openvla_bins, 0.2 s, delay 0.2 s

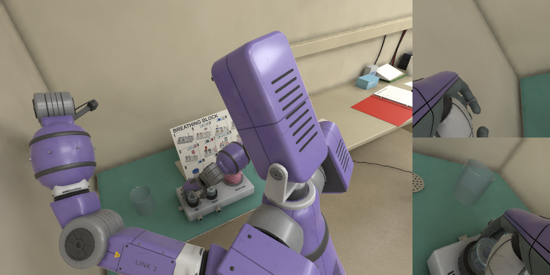R -57 277 1016, 8 79 61, -88 -23 42, 52, tips 16 15 124, 24 82 125, 6 82 125, -10 42 56. L -397 47 681, 7 79 61, 82 31 -48, 12, tips 17 -28 106, 17 -66 108, 6 -43 74, -10 -41 66. Base. Camera 910, -7 -79 -61

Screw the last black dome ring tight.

127 128 128 130 150 145 101 127 118 129 129 134 129 128 134 129 128 128 128 128 128 128 128 128 128 33 128 128 128 128 128 128 128 128 128 128 128 128 128 128 128
